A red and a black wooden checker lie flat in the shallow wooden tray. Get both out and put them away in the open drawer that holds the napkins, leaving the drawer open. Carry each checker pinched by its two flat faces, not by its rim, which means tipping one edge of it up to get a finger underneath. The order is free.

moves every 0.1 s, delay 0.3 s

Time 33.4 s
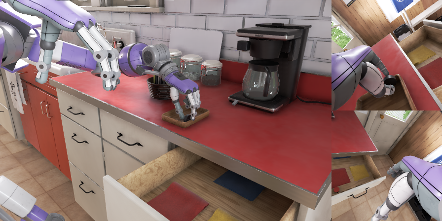C522 R466527348500600500599500486096t515488623i521606624m504606625r487607622e408512291 L516580433518597483429524566015t515474624i515432626m506456574r490460566e437557506

Lt500495500i500507500
Lt500495500
Lt500495500i501507500
Lt500496500i501507500
Lt500496500i501507500
Lt500495500i501507499
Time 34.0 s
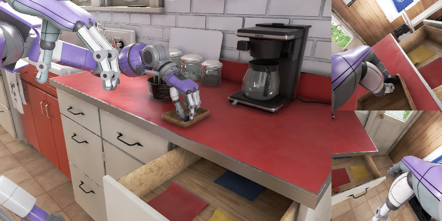C522 R466527348500600500599500486096t515488623i521606624m504606625r487607622e408511291 L516580433518597483429524566006t515469624i516439626m506456574r490460566e438557506

Lt500495500i501506499
Lt500496499r500500499
Lt501493497i501509497m500500497r500500497
hold
L500495500t501490497i501511496m500500497r500500497
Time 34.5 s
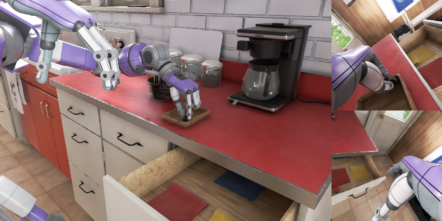C522 R466527348500600500599500486096t515488623i521606624m504606625r487607622e408511291 L516580433518597483429524566000t515466625i516445627m506456574r490460566e438557506

L500489501502500501500i502509497m500500497r500500497
L500480500504500504500
L501476499505500506500m500500497r500500497
L501482499504500504500
L500493500t501491498i501510497m500500497r500499497
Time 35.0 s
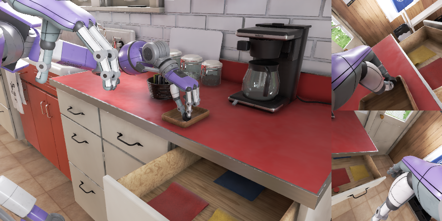C522 R466527348500600500599500486096t515488623i521606624m504606625r487607622e408512291 L516575433515598486428520567000t515466624i517446626m506456570r490459561e440554505

hold
Lm500500497
L499500499
L495500489502500502500
L489501477504500505500
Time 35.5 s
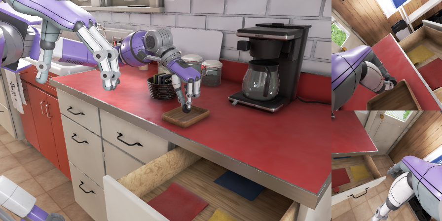C522 R466527348500600500599500486096t515488623i521606624m504606625r487607622e408512291 L516571433512599490428516567000t515466625i517447626m506456566r490459558e442551503

L484501464506501507500
L480501457508501508500e520490470
L478503452509501509500e521488463
L478505452509501510500t502490497i501508497m500499500r500499499
L479513453510501511500
